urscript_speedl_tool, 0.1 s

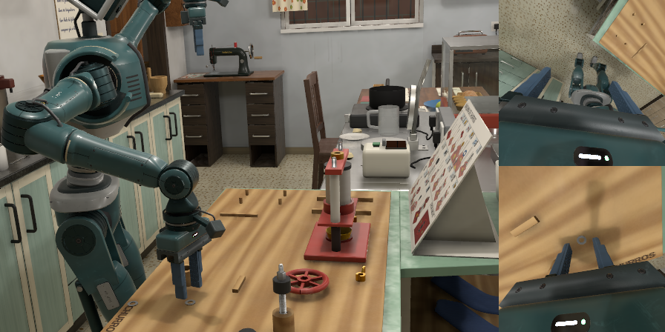R -143 517 1035, 0 100 0, -47 0 -88, 40. L -156 148 1820, 0 100 0, 13 0 -99, 110. Base. Camera 1442, -2 27 96, 100 6 0

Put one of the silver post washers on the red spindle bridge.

speedl(in_tool([-0.002, 0.001, 0.065, 0.00, 0.00, 0.04]), a=5) # right
rq_move(161) # right
speedl(in_tool([0.000, 0.000, 0.000, 0.00, 0.00, 0.00]), a=5) # left
rq_move(0) # left
set_base([0.000, 0.000, 0.00])
